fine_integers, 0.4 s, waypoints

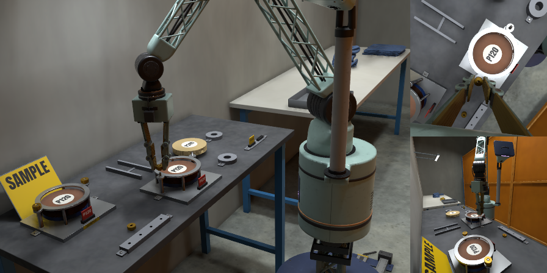R 563 412 983, 0 1 -100, -98 -20 0, 27. Base. Camera -128 1652 1619, 36 -86 -36, -93 -36 -6
56273,41233,98272,-24292,19804,144,2696,0,0,0

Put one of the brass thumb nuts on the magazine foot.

56242,41298,97949,-24349,19805,50,1311,4,6,0
